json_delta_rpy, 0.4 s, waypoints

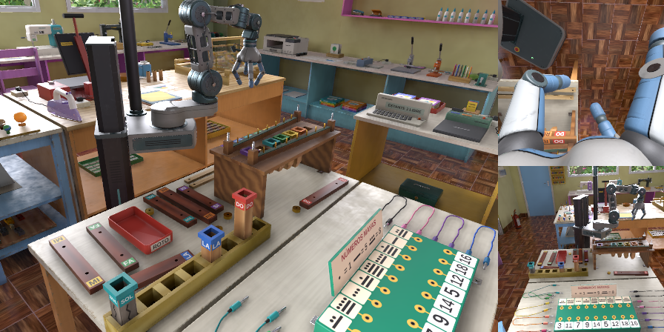R 449 131 291, 1 3 -100, 98 -22 0, 55, tips 0 -37 157, 124 0 138, 0 37 158, -124 0 138. Base. Camera -93 -1409 642, 31 84 -44, 94 -32 5

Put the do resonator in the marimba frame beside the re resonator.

{"arm": {"position": {"x": 1.1, "y": -1.0, "z": -0.3}, "rotation": {"roll": 0.0, "pitch": 0.1, "yaw": 0.0}, "index": {"index_x": -0.6, "index_y": 0.0, "index_z": 0.5}, "middle": {"middle_x": 0.0, "middle_y": 0.1, "middle_z": -0.1}, "ring": {"ring_x": 0.3, "ring_y": 0.0, "ring_z": 0.0}}, "base": {"forward": 7.5, "left": -0.5, "turn_left": -7.3}}
